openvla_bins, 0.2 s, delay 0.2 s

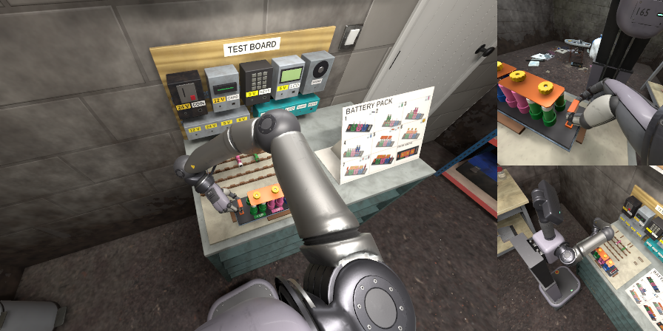R -33 124 588, 60 31 73, 33 74 -59, 14, tips 13 22 104, 13 58 105, 6 38 53, -8 37 46. Base. Head -25 52. Camera 1464, 0 -61 -79

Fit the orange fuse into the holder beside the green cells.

128 128 128 128 128 128 0 128 128 128 128 128 128 128 128 128 128 128 128 128 128 128 128 128
